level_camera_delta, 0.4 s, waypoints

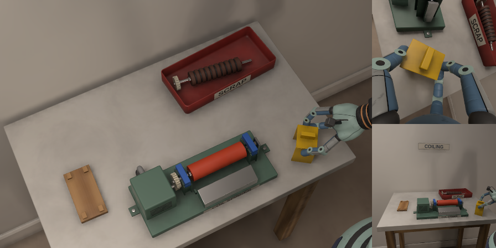R 300 1237 649, -70 71 13, 19 0 98, 46, tips 0 -59 149, 6 16 145, -5 17 144. Base. Camera 2109, -1 88 48, 100 1 0

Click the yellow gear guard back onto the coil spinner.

R500460500500499500484t500550489i485474484m514475485 B500500500
